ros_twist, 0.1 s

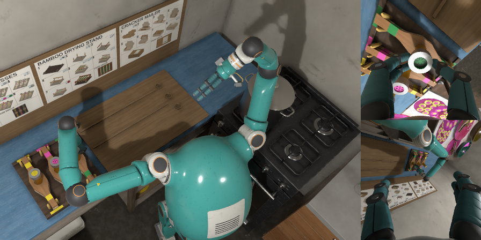R 181 36 636, 0 67 -75, -64 57 51, 126, tips 0 -75 146, 12 74 147, -12 74 147. L 343 525 145, 2 -1 -100, -64 -77 -1, 39, tips 0 29 145, 12 -27 146, -12 -27 146. Base. Camera -459 524 1600, 46 -31 -83, -37 -92 13

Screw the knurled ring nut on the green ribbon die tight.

right_twist: {linear: {x: 0.000, y: 0.000, z: 0.000}, angular: {x: 0.00, y: 0.00, z: 0.00}}
right_gripper: {position: 0.126}
right_thumb: {thumb_x: 0.000, thumb_y: 0.000, thumb_z: 0.000}
right_index: {index_x: 0.000, index_y: 0.000, index_z: 0.000}
right_middle: {middle_x: 0.000, middle_y: 0.000, middle_z: 0.000}
left_twist: {linear: {x: 0.004, y: -0.001, z: 0.000}, angular: {x: -0.01, y: -0.01, z: -2.10}}
left_gripper: {position: 0.024}
left_thumb: {thumb_x: 0.000, thumb_y: 0.000, thumb_z: 0.000}
left_index: {index_x: 0.000, index_y: 0.000, index_z: 0.000}
left_middle: {middle_x: 0.000, middle_y: 0.000, middle_z: 0.000}
cmd_vel: {linear: {x: 0.000, y: 0.000}, angular: {z: 0.00}}
